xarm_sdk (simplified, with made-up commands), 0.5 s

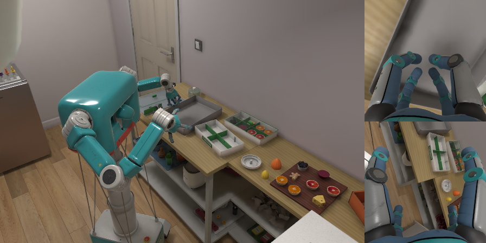R 425 -95 410, -5 77 -64, 100 3 -4, 126, tips 0 -73 123, 72 0 123, 0 72 123, -72 0 123. L 200 596 115, 23 24 -95, 66 68 33, 20, tips 0 17 123, 17 0 123, 0 -16 123, -17 0 123. Base. Camera 804 -1185 1172, -25 80 -54, 96 28 -3
right.set_servo_cartesian([425.3, -95.3, 410.3, -176.5, -50.4, 88.9])
right.set_gripper_position(850)
right.move_thumb(0.0, -72.6, 123.2)
right.move_index(72.4, 0.0, 123.3)
right.move_middle(0.0, 72.4, 123.3)
right.move_ring(-72.4, 0.0, 123.3)
left.set_servo_cartesian([200.0, 596.0, 114.6, 161.0, -0.2, 135.7])
left.set_gripper_position(134)
left.move_thumb(0.0, 16.8, 123.0)
left.move_index(16.8, 0.0, 123.2)
left.move_middle(0.0, -16.5, 123.0)
left.move_ring(-16.8, 0.0, 123.2)
base.move(0.0, 0.0, 0.0)

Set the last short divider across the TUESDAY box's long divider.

right.set_servo_cartesian([425.4, -95.4, 410.3, -176.6, -50.4, 88.9])
left.set_servo_cartesian([69.8, 607.7, 105.6, 167.5, 6.9, 171.0])
left.set_gripper_position(132)
left.move_thumb(0.0, 16.8, 122.7)
left.move_index(16.4, 0.0, 123.2)
left.move_middle(0.0, -16.6, 123.0)
left.move_ring(-17.0, 0.0, 123.2)
